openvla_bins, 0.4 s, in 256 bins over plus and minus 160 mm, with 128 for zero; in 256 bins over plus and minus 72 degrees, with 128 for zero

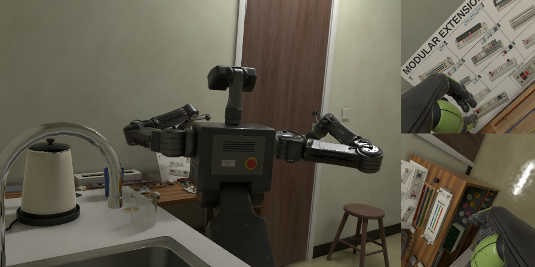R 387 67 1783, -97 24 -4, 15 73 67, 96, tips 15 -12 123, 21 106 124, 4 106 125, -13 107 122, -28 104 102. L -87 75 1983, -6 99 14, 39 16 -91, 9, tips 15 -35 124, 24 -59 126, 6 -59 125, -10 -40 66, -22 -39 60. Base. Camera 534, 6 -99 -14

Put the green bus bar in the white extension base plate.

128 128 128 128 128 128 255 128 128 128 128 128 128 128 128 128 128 128 128 128 128 128 193 185 144 129 118 126 24 128 128 128 128 128 128 128 128 128 128 128 128 128 128 128 128 128 128
